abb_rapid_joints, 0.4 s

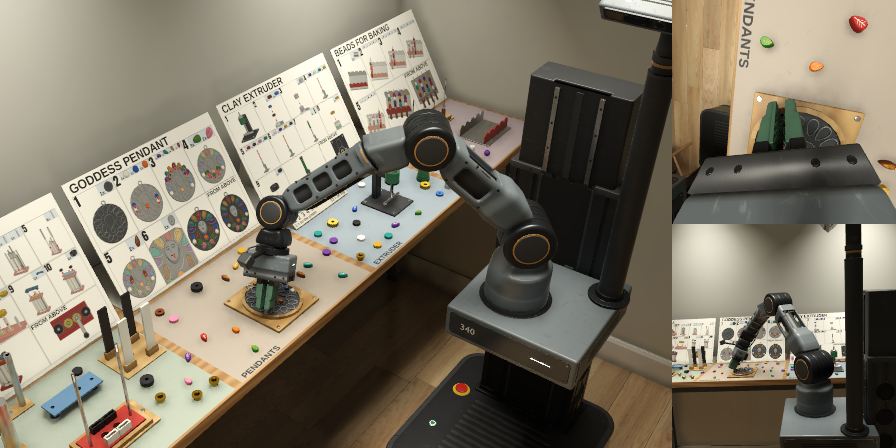R joints 51 37 87 36 52 87, 471 -370 827, 46 18 -87, 35 -94 0, 8. Torso joints 359. Base. Camera 1399 518 1879, -66 -50 -56, -60 80 0
MoveAbsJ [51.1,37.3,86.9,36.4,52.0,86.5], vmax, fine, tool0;
g_MoveTo 7.5;
Set_torso [358.8];
Set_base [0.0,0.0,0.0];

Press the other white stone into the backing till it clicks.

MoveAbsJ [42.7,42.0,75.9,3.2,60.9,115.4], vmax, fine, tool0;
g_MoveTo 0.0;
Set_base [0.1,0.0,0.0];
